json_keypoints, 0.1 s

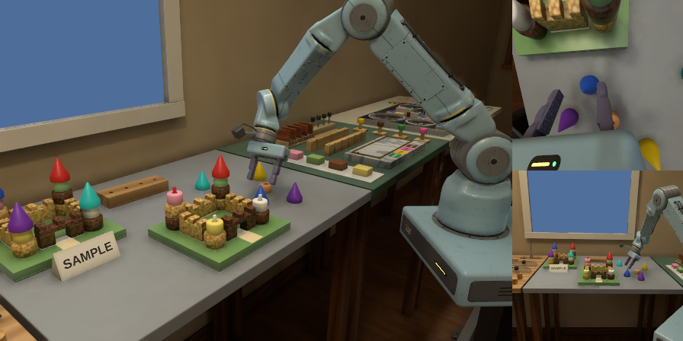R 573 -125 74, 27 42 -87, 83 -55 -1, 54. Camera 609 892 439, -4 -94 -33, -100 4 1
{"arm": {"points": [541.0, -175.9, 177.8, 542.6, -104.8, 74.4, 604.2, -145.6, 73.7]}}

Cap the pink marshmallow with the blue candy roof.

{"arm": {"points": [541.1, -177.0, 150.8, 542.3, -105.6, 47.4, 604.4, -146.8, 46.6]}}
